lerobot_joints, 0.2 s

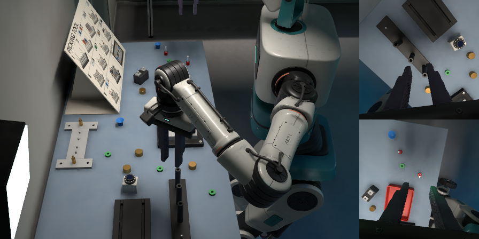R joints 120 67 -93 102 108 -112 -63, 400 -360 232, 0 0 -100, -98 -20 0, 42. L joints 97 78 -71 117 104 -112 -70, 350 368 179, 0 0 -100, 93 -38 0, 30. Torso joints 330. Base. Camera 236 1133 981, 9 -75 -65, -99 -14 2
{"right_j1.pos": 120.4, "right_j2.pos": 66.8, "right_j3.pos": -93.0, "right_j4.pos": 102.4, "right_j5.pos": 107.8, "right_j6.pos": -111.6, "right_j7.pos": -62.7, "right_grip.pos": 33, "left_j1.pos": 97.2, "left_j2.pos": 77.7, "left_j3.pos": -71.3, "left_j4.pos": 117.1, "left_j5.pos": 103.9, "left_j6.pos": -112.1, "left_j7.pos": -69.6, "left_grip.pos": 23, "t1.pos": 330.2, "forward.pos": 0.0, "left.pos": 0.0, "turn_left.pos": 0.0}

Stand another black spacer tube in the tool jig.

{"right_j1.pos": 120.4, "right_j2.pos": 66.8, "right_j3.pos": -92.9, "right_j4.pos": 102.5, "right_j5.pos": 107.8, "right_j6.pos": -111.6, "right_j7.pos": -62.6, "right_grip.pos": 33, "left_j1.pos": 95.0, "left_j2.pos": 83.6, "left_j3.pos": -71.7, "left_j4.pos": 118.7, "left_j5.pos": 101.9, "left_j6.pos": -109.8, "left_j7.pos": -71.8, "left_grip.pos": 30, "t1.pos": 330.2, "forward.pos": 0.2, "left.pos": 0.0, "turn_left.pos": 0.0}
